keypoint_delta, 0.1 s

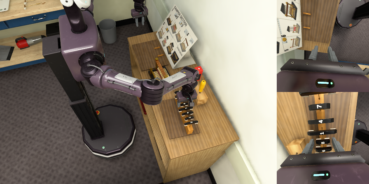R 236 1103 630, 1 100 0, -98 0 -20, 62. L -30 969 1238, 0 100 0, -95 0 -32, 33. Base. Camera 1229, -4 83 55, 100 4 0

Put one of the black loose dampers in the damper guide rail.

R500503500461500493540499509 L500500500499500500499500500 B500500500
